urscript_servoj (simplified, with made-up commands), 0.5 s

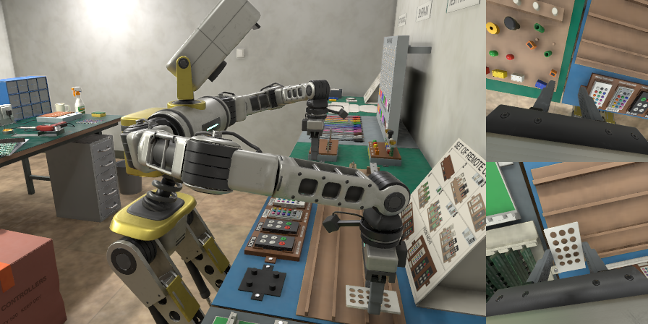R joints 100 40 -113 70 -73 76 -160, 547 -274 852, 0 6 -100, -10 99 6, 56. L joints 93 74 -79 123 99 -101 -126, 347 299 945, 0 0 -100, 7 -100 0, 45. Torso joints 331. Base. Camera 518 -908 1300, -32 90 -30, 94 33 -1
right: servoj([1.7498, 0.6945, -1.9788, 1.2207, -1.2750, 1.3218, -2.7880])
right: rq_move(126)
left: servoj([1.6287, 1.2892, -1.3769, 2.1492, 1.7203, -1.7694, -2.1983])
left: rq_move(152)
set_torso([0.331])
set_base([0.000, 0.000, 0.0000])

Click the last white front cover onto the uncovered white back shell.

right: servoj([1.8566, 0.6709, -2.0055, 1.5851, -1.3073, 1.2875, -2.4088])
right: rq_move(130)
left: servoj([1.6304, 1.2892, -1.3757, 2.1486, 1.7221, -1.7714, -2.1984])
set_torso([0.330])
set_base([0.000, 0.000, 0.0002])
